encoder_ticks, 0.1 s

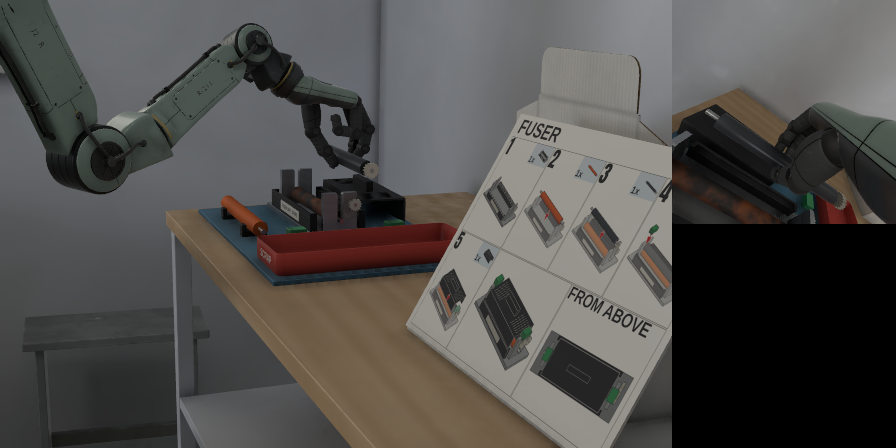R joints -21 20 102 -22 -74 23, 709 178 130, 26 -2 -96, 96 -9 26, 20, tips 19 36 148, 31 75 150, 8 75 150, -13 50 69. Torso joints 646. Base. Camera -44 -1432 411, 41 89 -22, 91 -42 1
1806,2271,3214,1803,1205,2311,20,19,36,148,31,75,150,8,75,150,-13,50,69,646,0,0,2048

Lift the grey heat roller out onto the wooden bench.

1863,2353,3110,1863,1195,2265,5,23,71,134,28,57,144,7,57,142,-14,51,68,646,0,0,2048
